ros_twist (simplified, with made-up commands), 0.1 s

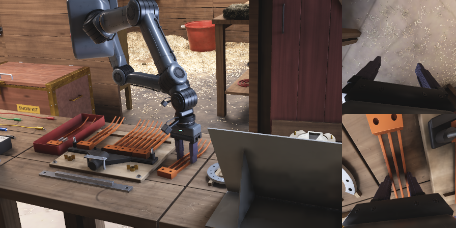R 315 -762 864, 0 -1 -100, -75 66 0, 43. L 385 -72 699, 0 0 -100, 0 100 0, 94. Base. Camera 143 -2182 1561, 8 93 -35, 99 -11 -6

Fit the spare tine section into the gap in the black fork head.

right_twist: {linear: {x: 0.052, y: 0.089, z: 0.000}, angular: {x: 0.06, y: -0.02, z: -0.01}}
right_gripper: {position: 0.039}
left_twist: {linear: {x: 0.000, y: 0.000, z: 0.000}, angular: {x: 0.00, y: 0.00, z: 0.00}}
left_gripper: {position: 0.094}
cmd_vel: {linear: {x: 0.000, y: 0.000}, angular: {z: 0.00}}
